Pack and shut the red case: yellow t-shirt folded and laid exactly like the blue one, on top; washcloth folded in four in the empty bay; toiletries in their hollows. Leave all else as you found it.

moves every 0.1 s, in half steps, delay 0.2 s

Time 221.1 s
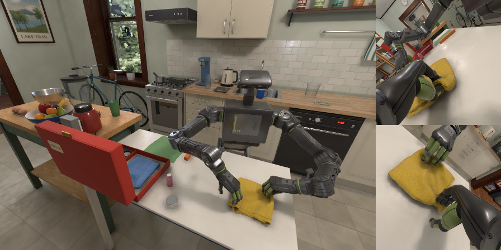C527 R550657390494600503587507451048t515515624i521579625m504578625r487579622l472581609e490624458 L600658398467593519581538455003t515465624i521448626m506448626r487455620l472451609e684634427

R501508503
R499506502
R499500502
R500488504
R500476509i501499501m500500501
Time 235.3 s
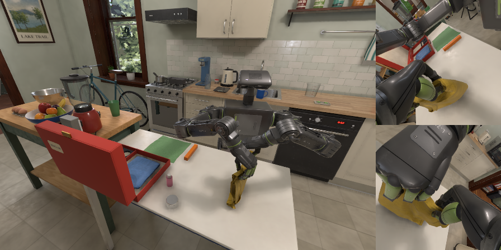C527 R560621387493600504587508451002t516535625i521553626m503551626r487547622l472549609e499601448 L574618413493600504587508451003t515466624i521449626m506448626r487455620l472451609e661604416

R490486507 L492486508
hold
hold
R504498502
hold
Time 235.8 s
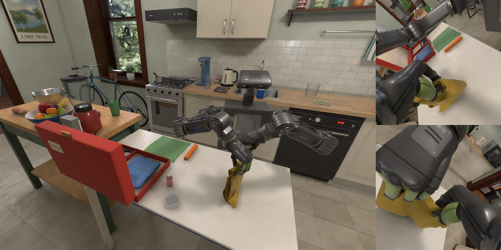C527 R557618389495600503587505451002t516535625i521553626m503551626r487547622l472549609e496600450 L571615415495600502587505451003t515466624i521449626m506448626r487455620l472451609e657600416

hold
hold
R503498503
hold
hold
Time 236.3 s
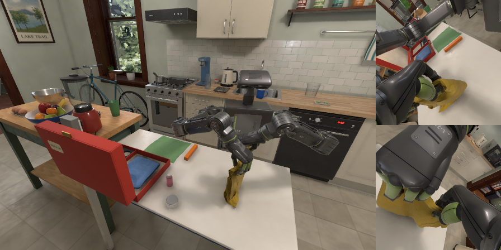C527 R557618389495600503587506451002t516535625i521553626m503551626r487547622l472549609e496600450 L571615415495600503587505451003t515466624i521449626m506448626r487455620l472451609e657600416

hold
hold
hold
hold
hold
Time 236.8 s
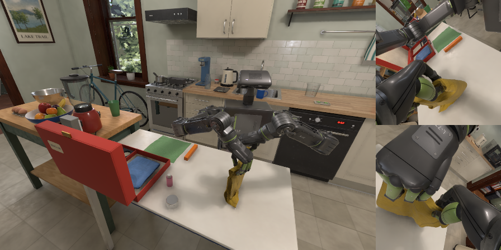C527 R557618389495600503587506451002t516535625i521553626m503551626r487547622l472549609e496600450 L571615415495600503587505451003t515466624i521449626m506448626r487455620l472451609e657600416

hold
hold
hold
hold
R488488508 L488488508
R473478512 L472480514
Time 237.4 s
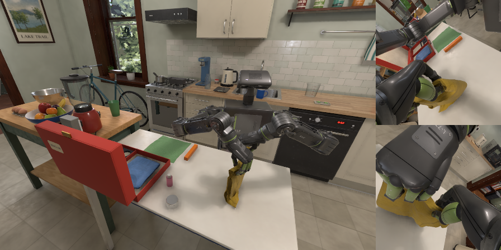C527 R557618389495600503587506451002t516535625i521553626m503551626r487547622l472549609e496600450 L571615415495600503587505451003t515466624i521449626m506448626r487455620l472451609e657600416

R459476519 L458478521
R453480523 L453482523e459478504
R447486522 L448486525
R443490525e469500530 L443488525
R440492526e468500534 L440492526
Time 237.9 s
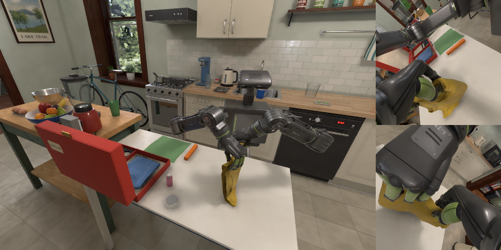C527 R549614392495600503587505451002t516535625i521553626m503551626r487547622l472549609e492599454 L563611418495600503587505451003t515466624i521449626m506448626r487455620l472451609e650596416

R440496526e466504538 L441496529
R440500526 L441500529
R443504525 L443504525e454484515
R448508523 L448508523e458480517
R454508521 L455508522e462476516
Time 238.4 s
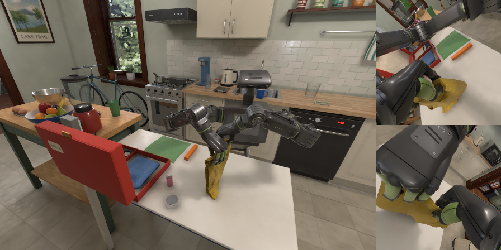C527 R532613399496600503587505451002t516535625i521553626m503551626r487547622l472549609e483600464 L546610425496600503587505451003t515466624i521449626m506448626r487455620l472451609e635592419

R464508517 L466510518e477478514
R477512512 L477512512e483482510
R494512504 L493512506e498492504
R510514498500500504500 L509512500501500503500e512500497
R526514492502500505500 L527512492502500505500e528518486
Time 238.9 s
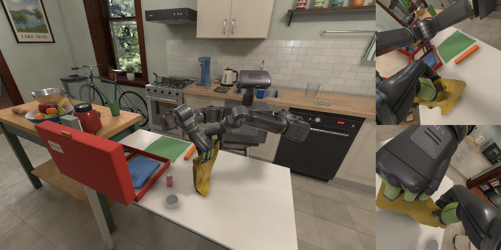C527 R520616404496600503587505451002t516535625i521553626m503551626r487547622l472549609e477603471 L534613429496600503587505451003t515466624i521449626m506448626r487455620l472451609e627587422

R538512488502500505500 L538512488504500506500
R542512483502500505500 L544514484502500505500
R544514484502500505500 L545516482503500503500
R544516484503500503500 L544516484503500503500
R543518486503500503500 L543516486502500505500
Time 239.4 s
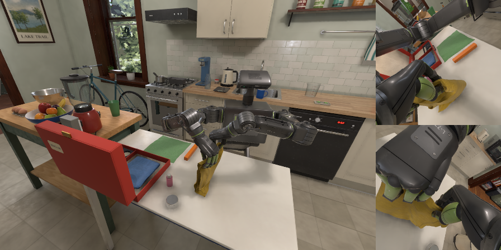C527 R527620401492600504587509451002t516535625i521553626m503551626r487547622l472549609e480604467 L541617427492600504587509451003t515466624i521449626m506448626r487455620l472451609e636591419

R541518485502500505500 L543518486502500505500
R541520485502500505500 L541520485503500503500
R541520485502500505500e521498477 L541522485503500503500e544522495
R541522485502500505500e525498474 L541522485503500503500e543520497
R543522486e525498474 L544522484503500503500
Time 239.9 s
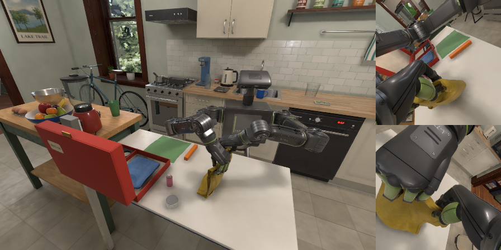C527 R538626397488599507586514452002t516535625i521553626m503551626r487547622l472549609e486605460 L552623422488599507586514451003t515466624i521448626m506448626r487455620l472451609e648598416

R543522486503500503500e526506474 L544522484502500505500
R541522485502500505500e530502472 L543524486502500505500
R543526486502500505500 L543526486503500503500
R542526483502500505500 L542526483503500503500
R541530485 L541530485503500503500
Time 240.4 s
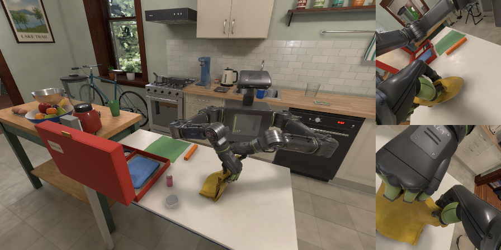C527 R548633392483598510586519452002t516534625i521553626m503551626r487547622l472549609e493605453 L563630418483598509585519452003t515466624i521448626m506448626r487455620l472451609e660605416

R539530486502500505500 L539530486502500505500
R538530488502500505500 L539530486502500505500
R536530487502500505500 L536532487
R533532488 L533532488503498503500
R532532488503500503500 L531532489503500503500
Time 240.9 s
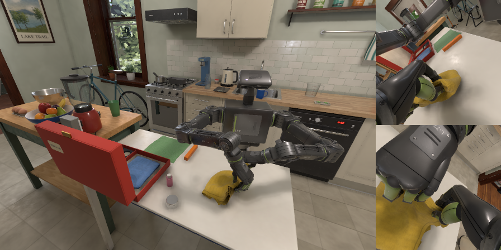C527 R559641388479597512585524453002t516534625i521553626m503551626r487547622l472549609e501607447 L573638414479597512584524452003t515466624i521448626m506448626r487455620l472451609e671613418

R531532489502500505500 L531532489502500505500
R526530490502500505500 L528532490502500505500e526520511
R523530493502500505500 L526532492503500503500
R520528494 L520530494503500503500
R518528495502500505500 L518528495503500503500
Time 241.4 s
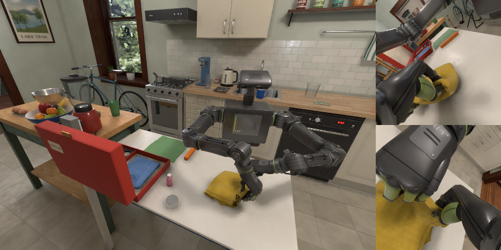C527 R567650385475596514584529453002t516534625i521553626m503551626r487547622l472549609e509610442 L581647410475596514583529453003t515466624i521448626m506448626r487455620l472451609e678620421

R515524496502500505500 L515524496502500505500
R514522497502500505500 L514522497502500505500
R510518498 L512518499
R507514499503500503500 L507514499503500503500
R503510499502500505500 L504512500502500505500
